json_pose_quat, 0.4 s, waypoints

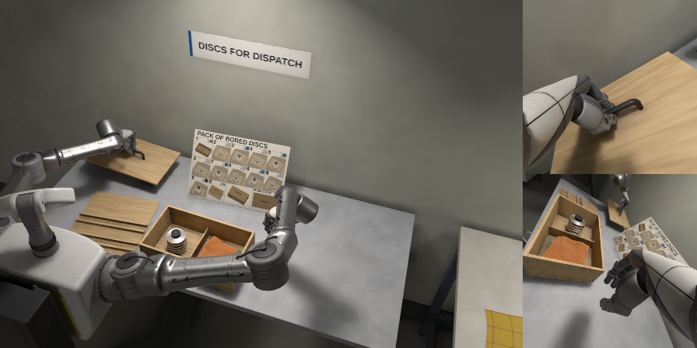R 544 -518 197, 0 0 -100, 51 86 0, 30, tips 15 27 134, 25 73 135, 6 73 135, -12 74 132. L 860 255 112, 0 0 -100, -100 -5 0, 0, tips 18 -47 132, 25 -55 136, 6 -51 133, -12 -56 130. Base. Camera -556 -796 1539, 70 21 -68, 31 -95 2
{"right": {"position": [0.544, -0.518, 0.197], "rotation": [0.001, -0.264, -0.965, 0.001], "gripper": 0.030, "thumb": [0.015, 0.027, 0.134], "index": [0.025, 0.073, 0.135], "middle": [0.006, 0.073, 0.135], "ring": [-0.012, 0.074, 0.132]}, "left": {"position": [0.860, 0.255, 0.112], "rotation": [0.000, 0.725, -0.688, 0.001], "gripper": 0.000, "thumb": [0.018, -0.047, 0.132], "index": [0.025, -0.055, 0.136], "middle": [0.006, -0.051, 0.133], "ring": [-0.012, -0.056, 0.130]}, "base": [0.000, 0.000, 0.000]}

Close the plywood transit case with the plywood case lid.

{"right": {"position": [0.543, -0.518, 0.197], "thumb": [0.014, 0.027, 0.134], "middle": [0.006, 0.074, 0.135]}, "left": {"position": [0.854, 0.256, 0.122], "rotation": [0.001, 0.725, -0.689, 0.000], "thumb": [0.020, -0.075, 0.117], "index": [0.021, -0.035, 0.126], "middle": [0.006, -0.046, 0.130], "ring": [-0.011, -0.054, 0.129]}}
